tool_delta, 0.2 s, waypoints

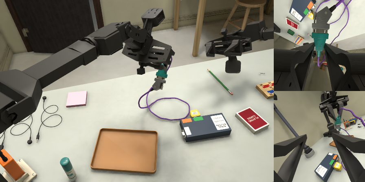R 231 433 611, -62 -18 -77, -76 38 53, 56. L 52 418 542, 50 79 35, -76 22 61, 20. Camera 650, -4 69 72, 100 5 0

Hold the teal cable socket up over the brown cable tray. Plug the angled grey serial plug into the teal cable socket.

R498472479500501501500 L554505503494524519490
